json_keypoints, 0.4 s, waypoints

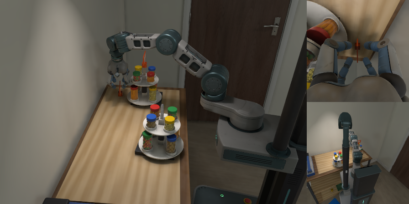R 730 -177 117, 8 -23 -97, 90 -40 17, 53, tips 0 -36 157, 36 0 157, 0 36 158, -36 0 158. Base. Camera 200 1084 806, 22 -83 -51, -96 -26 2
{"arm": {"points": [721.0, -149.2, 233.7, 697.3, -161.8, 111.1, 763.4, -191.5, 123.4], "thumb": [0.0, -36.2, 157.2], "index": [36.4, 0.0, 157.3], "middle": [0.0, 36.3, 157.6], "ring": [-36.4, 0.0, 157.8]}, "base": [0.0, 0.0, 0.000]}

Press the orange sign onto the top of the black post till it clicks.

{"arm": {"points": [722.0, -159.1, 219.0, 704.1, -173.2, 96.9, 761.2, -198.8, 108.1], "thumb": [0.0, -32.2, 157.2], "index": [31.4, 0.0, 157.3], "middle": [0.0, 31.3, 157.6], "ring": [-30.4, 0.0, 157.8]}, "base": [0.1, 0.0, 0.001]}
